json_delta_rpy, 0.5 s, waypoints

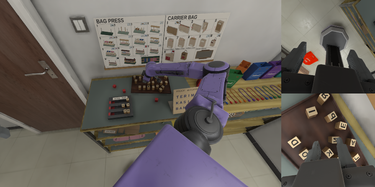R 517 -547 80, 43 -25 -87, 30 -87 39, 38. L 427 176 406, 0 0 -100, 0 -100 0, 94. Head -46 51. Camera 103 -55 686, 44 -45 -78, -72 -69 0

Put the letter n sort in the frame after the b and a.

{"right": {"position": {"x": 6.8, "y": -18.7, "z": -5.8}, "rotation": {"roll": 4.9, "pitch": -4.2, "yaw": -10.2}}, "left": {"position": {"x": 0.2, "y": 0.0, "z": -0.1}}}
